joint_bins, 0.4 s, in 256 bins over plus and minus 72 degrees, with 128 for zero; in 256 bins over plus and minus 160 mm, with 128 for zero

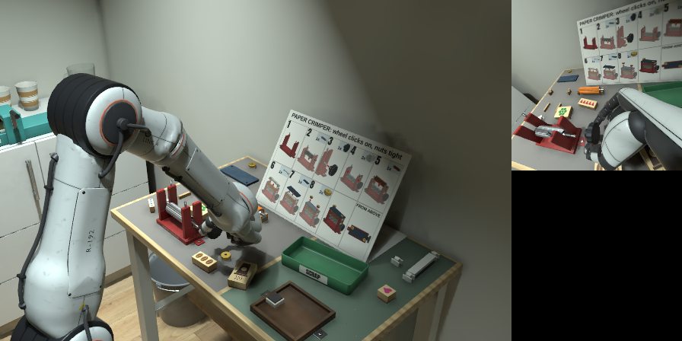R joints 3 14 128 83 31 -54, 610 141 76, 4 73 -68, 93 -28 -25, 27, tips 21 34 176, 22 100 178, 9 64 89, -14 61 80, -31 59 72. Torso joints 445. Base. Camera -246 -558 831, 73 49 -47, 55 -83 0

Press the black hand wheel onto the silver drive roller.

126 136 131 152 139 104 21 128 128 128 128 128 128 128 128 128 128 128 128 128 128 128 128 128 128 128
